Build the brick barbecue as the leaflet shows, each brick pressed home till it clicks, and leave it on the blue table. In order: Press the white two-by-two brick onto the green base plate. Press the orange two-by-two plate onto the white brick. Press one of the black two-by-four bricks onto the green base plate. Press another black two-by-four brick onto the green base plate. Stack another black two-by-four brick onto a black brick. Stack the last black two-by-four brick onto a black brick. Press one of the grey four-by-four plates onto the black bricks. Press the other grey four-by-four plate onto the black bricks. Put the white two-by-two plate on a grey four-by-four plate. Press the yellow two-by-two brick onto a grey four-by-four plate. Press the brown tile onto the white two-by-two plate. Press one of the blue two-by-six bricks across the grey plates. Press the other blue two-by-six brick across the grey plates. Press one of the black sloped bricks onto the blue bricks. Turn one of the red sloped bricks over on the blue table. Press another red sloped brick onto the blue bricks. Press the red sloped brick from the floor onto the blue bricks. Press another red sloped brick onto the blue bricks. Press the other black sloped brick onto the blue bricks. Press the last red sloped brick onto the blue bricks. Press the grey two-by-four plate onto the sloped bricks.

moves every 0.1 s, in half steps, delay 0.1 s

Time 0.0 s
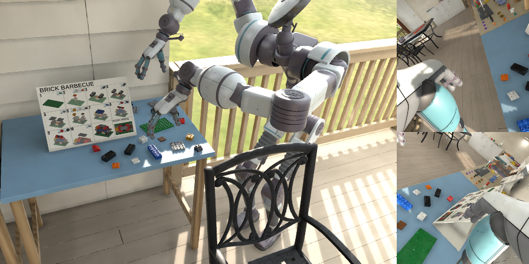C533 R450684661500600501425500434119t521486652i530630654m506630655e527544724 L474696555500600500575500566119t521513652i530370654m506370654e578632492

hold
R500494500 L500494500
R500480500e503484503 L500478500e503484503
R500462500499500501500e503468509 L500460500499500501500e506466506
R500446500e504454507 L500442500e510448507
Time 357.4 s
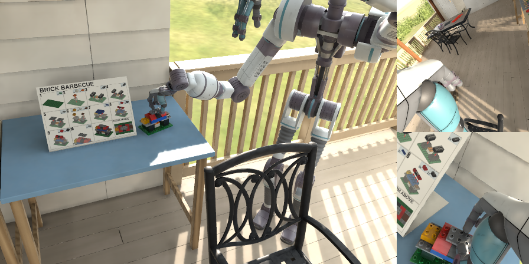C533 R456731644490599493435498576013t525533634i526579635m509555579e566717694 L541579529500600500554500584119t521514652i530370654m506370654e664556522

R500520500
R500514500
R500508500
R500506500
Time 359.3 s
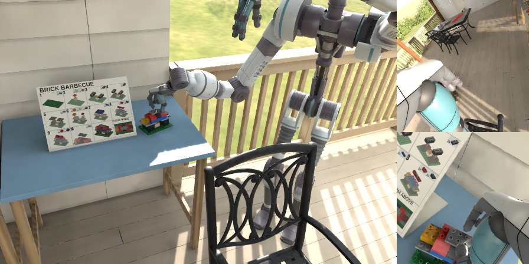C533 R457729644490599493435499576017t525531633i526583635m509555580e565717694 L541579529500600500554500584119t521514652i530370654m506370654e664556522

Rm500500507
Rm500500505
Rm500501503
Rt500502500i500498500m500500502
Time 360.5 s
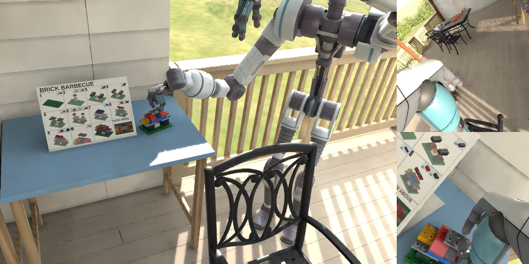C533 R456728645496600505434494575004t524539633i527573635m509554593e559714692 L541579529500600500554500584119t521514652i530370654m506370654e664556522

R501520501t500504500i501495500
R500524500t500504500i500495500
R501530501t500503500
R500534500t500503501
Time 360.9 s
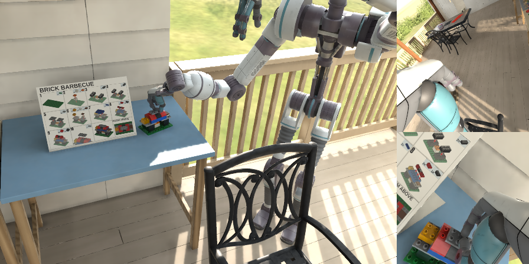C533 R456730645497600505434494575000t524544632i528566634m509554593e559714692 L542579529500600500554500584119t521514652i530370654m506370654e664556522

R500530500t500503501
R500524500
R500508500t500502502
R501486501t500502502
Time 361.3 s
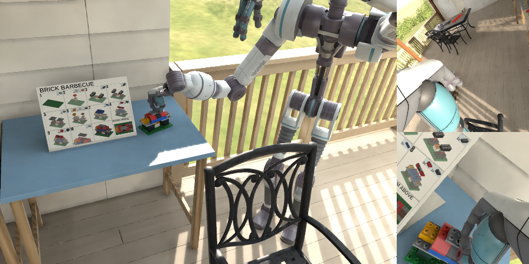C533 R456731645496600505435494575000t524547631i528565633m509554593e559714692 L542579529500600500554500584119t521514652i530370654m506370654e664556521

R507466507t500503501i500500502e490494510
R513452510t500499500i500500501e490492515
R513466510t501505497i501494497m500500499
R507486504t502511495i502489494m500500496
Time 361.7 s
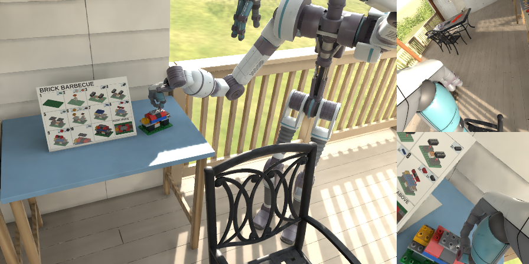C533 R458724646497600505434494575000t524548633i528566636m509554593e558713693 L541579529500600500554500584119t521514652i530370654m506370654e663556521

Rt503515493i503487492
Rm500500496
Rm500500496
Rt502511494i502491494m500500496
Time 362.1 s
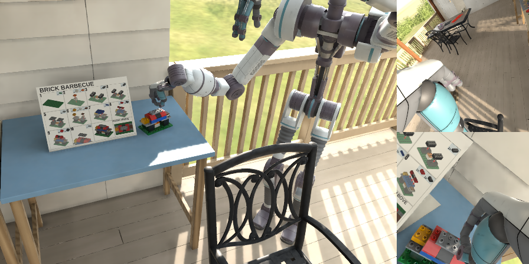C533 R458724646497600505434494575000t524550633i528564635m509554588e558713693 L541579529500600500554500584119t521514652i530370654m506370654e664556522

Rt501507496i501495497m500500496
Rt501502498i501499499m500500496
Rt500499499i500501500m500500496
R500492500t500498500i500503501m500500498
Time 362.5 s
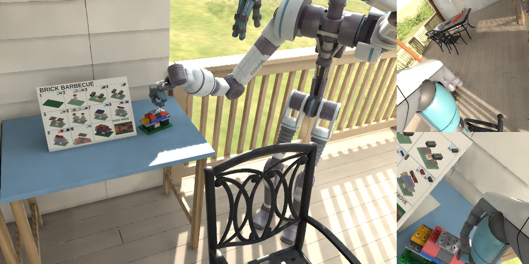C533 R458723646497600505434494575000t524549633i528565635m509554582e557713693 L541579529500600500554500584119t521514652i530370654m506370654e664556522

R499468499t498488505i498513505m500500503
R499444499t498475509i495527509m500500508e495502460
R499438499t498475508i495530508e511512428
R503452500t498482505m499501508e517514425
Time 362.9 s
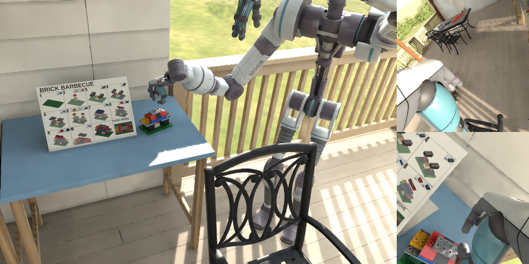C533 R458716646497600505434495575018t522531640i525586643m509554587e556713691 L541579529500600500554500584119t521514652i530370654m506370654e664556522

R501474499t499490503e509508458
Rm500500503
hold
Rt502500500
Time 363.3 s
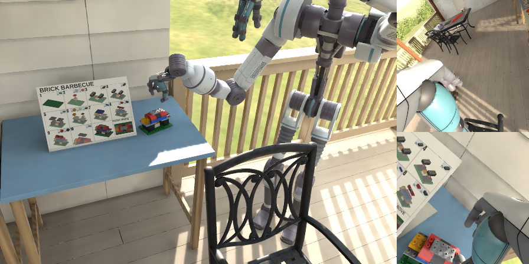C533 R458711646497600505434495575039t521517644i523599645m508554593e558715681 L541579529500600500554500584119t521514652i530370654m506370654e664556521

Ri500499500
R501500501t501500501i499500501
R493488510500488500500t500496506i499503507e507504496
R481472521500472500500t499495508i499506509e513506488
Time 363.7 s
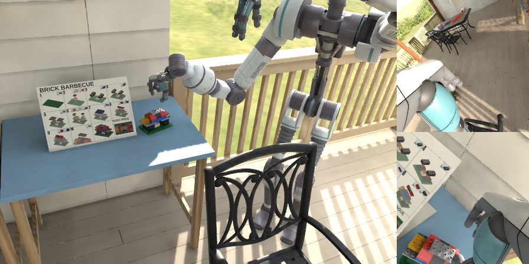C533 R458711646497600505434494575039t522517645i522600646m509554593e558715681 L541579529500600500554500584119t521514652i530370654m506370654e663556521

R473458532500458500500t495493507e510504493
R468452539500452500500t496495504i500505503e497498523
R471456536500454503500t499498501i500503501
R475464529500464503500t502499500
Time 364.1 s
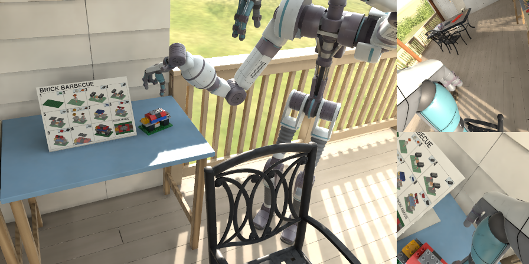C533 R452702652497600504415495552051t518509653i521607654m509554593e559715681 L541579529500600500554500584119t521514652i530370654m506370654e664556521

R486478517499478501500t503499500
hold
R500500500500498500500
R501500499
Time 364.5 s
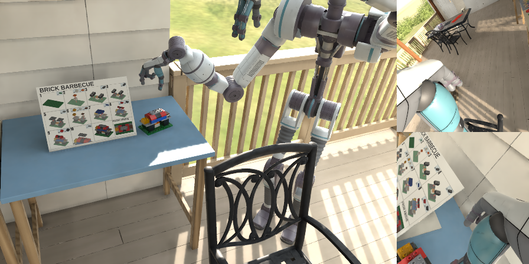C533 R450699655496600503409495541052t521508653i521608655m509554593e557713687 L541579529500600500554500584119t521514652i530370654m506370654e664556521

hold
hold
hold
hold
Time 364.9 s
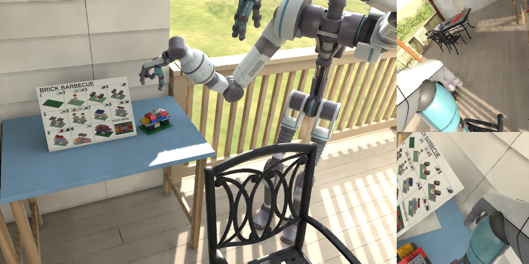C533 R450699655496600503409495541052t521508653i521608655m509554593e557713687 L541579529500600500554500584119t521514652i530370654m506370654e664556521

hold
hold
hold
hold
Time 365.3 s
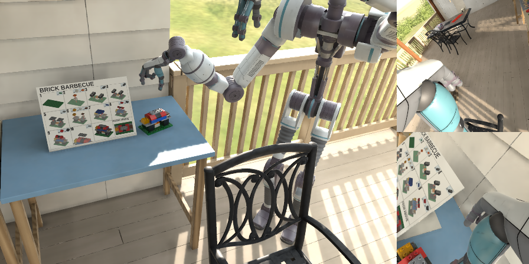C533 R450699655496600503409495541052t521508653i521608655m509554593e557713687 L541579529500600500554500584119t521514652i530370654m506370654e664556521

hold
hold
hold
hold
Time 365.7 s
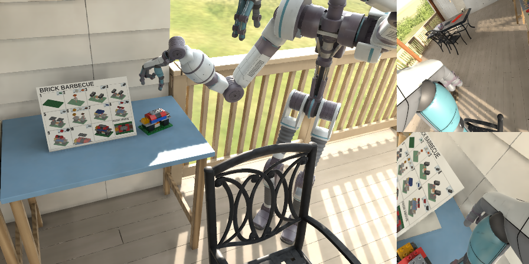C533 R450699655496600503409495541052t521508653i521608655m509554593e557713687 L541579529500600500554500584119t521514652i530370654m506370654e664556521

done
